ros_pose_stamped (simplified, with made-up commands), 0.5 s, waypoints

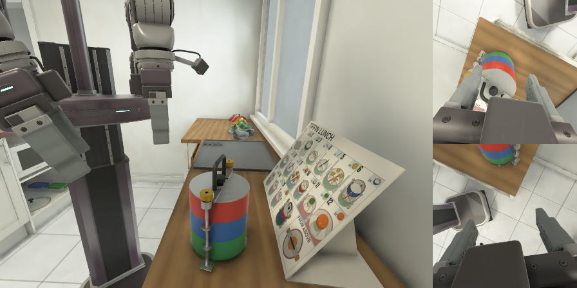R 479 -73 1142, 3 39 -92, 100 -9 0, 94. L 445 77 1151, 0 0 -100, -91 41 0, 70. Base. Camera 820 -72 1250, -75 59 -30, 61 79 1
right_pose: {position: {x: 0.4785, y: -0.0726, z: 1.1419}, orientation: {x: -0.723, y: -0.661, z: -0.147, w: 0.134}}
right_gripper: {position: 0.0940}
left_pose: {position: {x: 0.4447, y: 0.0766, z: 1.1512}, orientation: {x: -0.542, y: 0.840, z: 0.002, w: 0.001}}
left_gripper: {position: 0.0703}
base: {forward: 0.0000, left: 0.0000, turn_left: 0.000}

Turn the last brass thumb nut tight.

finished: true
